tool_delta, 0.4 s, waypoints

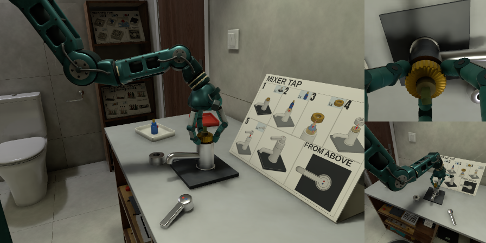R 54 297 753, -1 100 0, -96 -1 27, 41, tips 0 -29 152, 26 15 152, -24 14 151. Camera 1229, -1 31 95, 100 4 0

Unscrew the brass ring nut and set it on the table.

R501498501501500542505t500497500i503502500m498502500
